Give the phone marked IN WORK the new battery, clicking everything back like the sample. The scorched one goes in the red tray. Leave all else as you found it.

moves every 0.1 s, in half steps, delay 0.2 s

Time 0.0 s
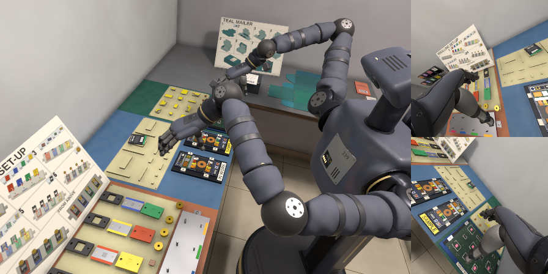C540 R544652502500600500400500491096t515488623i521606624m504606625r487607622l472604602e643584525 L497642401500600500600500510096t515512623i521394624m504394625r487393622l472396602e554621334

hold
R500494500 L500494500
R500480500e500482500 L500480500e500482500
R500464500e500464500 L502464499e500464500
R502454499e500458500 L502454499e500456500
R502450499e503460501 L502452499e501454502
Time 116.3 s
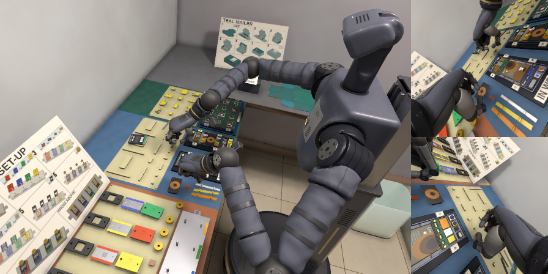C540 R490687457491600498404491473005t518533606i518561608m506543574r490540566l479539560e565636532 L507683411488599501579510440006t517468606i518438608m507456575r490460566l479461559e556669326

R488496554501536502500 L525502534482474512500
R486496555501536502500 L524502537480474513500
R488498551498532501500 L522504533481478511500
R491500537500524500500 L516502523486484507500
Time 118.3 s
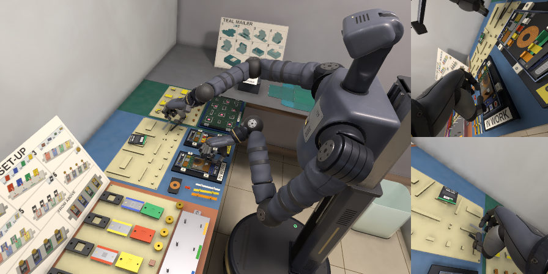C540 R483686488489599505409488541005t518533606i518561608m506543574r490540566l479539560e567636534 L522691435476587456597517480006t517468606i518438608m507456575r490460566l479461559e575694385

L503514493
L501514497
L500514500
L500512500
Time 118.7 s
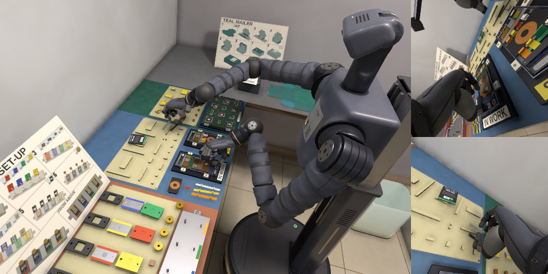C540 R483686488489599505409488541005t518533606i518561608m506543574r490540566l479539560e567636534 L523693434476587457597517480006t517468606i518438608m507456575r490460566l479461559e577694383

L500508500
hold
hold
hold
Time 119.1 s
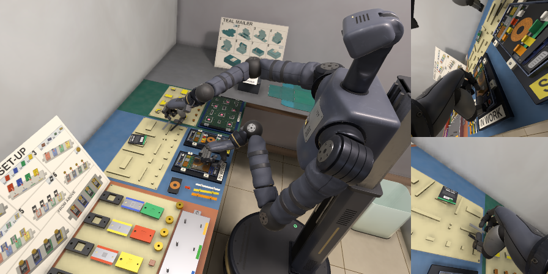C540 R483686488489599505409488541005t518533606i518561608m506543574r490540566l479539560e567636534 L523696434476587457597517480006t517468606i518438608m507456575r490460566l479461559e577695382

Lt500496500i500504500
hold
Li500505500
Lt500498500i501505500
Li501505500
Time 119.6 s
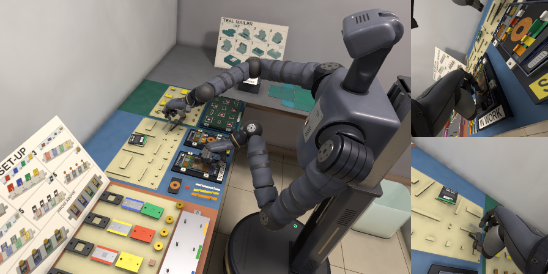C540 R483686488489599505409488541005t518533606i518561608m506543574r490540566l479539560e567636534 L523696434476587457597517480000t517464606i518442608m507456575r490460566l479461559e577695382

Lt500503500i501505499
Lt500501499i500501498m500500499
Lt501496497i501505496m500500497r500500498l500500499
Lt502489494i502509493r500500497l501500497
Lt502487493i503512492m500500497r500500497
